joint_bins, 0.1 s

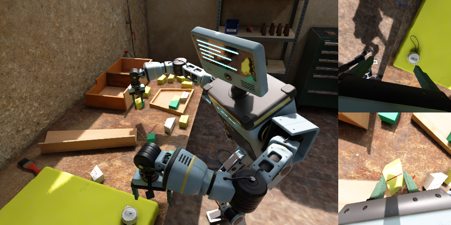R joints 134 81 -116 68 -84 82 81, 436 -673 164, -1 1 -100, -100 8 1, 45. L joints 124 30 -84 74 92 -100 104, 604 205 284, 0 0 -100, 87 -50 0, 110. Torso joints 390. Base. Camera 711 709 1007, -29 -78 -56, -93 37 -3

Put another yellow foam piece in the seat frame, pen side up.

128 128 128 128 128 128 128 101 128 128 128 128 128 128 128 255 128 136 122 119
